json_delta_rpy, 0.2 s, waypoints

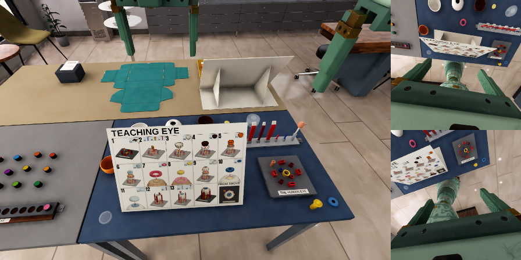R 346 -227 517, 0 0 -100, 0 -100 0, 110. L 472 78 505, -1 0 -100, 0 -100 0, 110. Base. Camera 120 2 659, 67 2 -74, 3 -100 0

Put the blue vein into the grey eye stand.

{"right": {"position": {"x": -0.9, "y": 0.2, "z": 0.4}, "rotation": {"roll": 0.0, "pitch": -0.1, "yaw": 0.0}}, "left": {"position": {"x": -1.1, "y": 0.2, "z": 0.5}}, "base": {"forward": 21.7, "left": -12.5, "turn_left": 2.2}}
